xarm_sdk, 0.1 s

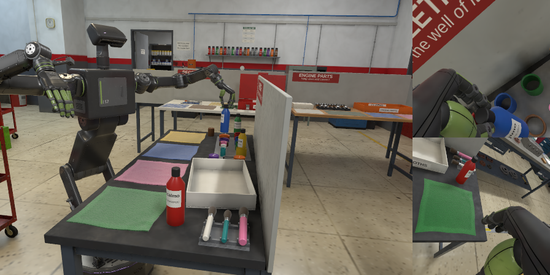R 369 -385 304, 0 0 -100, 100 0 0, 96, tips 15 -12 123, 21 106 124, 4 106 125, -13 107 122, -28 104 102. L 442 540 249, 1 -1 -100, -87 -50 0, 17, tips 15 -24 124, 22 -56 127, 3 -57 126, -13 -48 121, -28 -51 109. Base. Camera 1360 -832 481, -59 76 -25, 78 62 4
right.set_servo_cartesian([369.2, -385.5, 303.8, -180.0, 0.0, 90.0])
right.set_gripper_position(850)
right.move_thumb(15.0, -12.0, 123.1)
right.move_index(21.1, 105.6, 124.2)
right.move_middle(4.0, 106.3, 125.3)
right.move_ring(-12.5, 106.7, 121.6)
right.move_little(-28.1, 104.4, 102.2)
left.set_servo_cartesian([441.6, 540.4, 248.9, -179.9, -0.7, -59.9])
left.set_gripper_position(153)
left.move_thumb(14.6, -24.0, 124.3)
left.move_index(22.3, -56.2, 126.5)
left.move_middle(3.3, -56.5, 125.6)
left.move_ring(-12.6, -48.3, 121.1)
left.move_little(-27.8, -50.7, 109.2)
base.move(0.0, 0.0, 0.0)

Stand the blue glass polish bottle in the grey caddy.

right.set_servo_cartesian([368.9, -385.7, 303.8, -180.0, 0.0, 90.0])
left.set_servo_cartesian([471.4, 564.4, 252.8, -179.4, -0.2, -60.0])
left.set_gripper_position(21)
left.move_thumb(17.5, -48.5, 116.7)
left.move_index(19.4, -39.8, 119.7)
left.move_middle(4.2, -49.1, 122.2)
left.move_ring(-12.6, -48.3, 121.2)
left.move_little(-27.7, -50.5, 109.2)
base.move(-0.1, 0.0, 0.0)
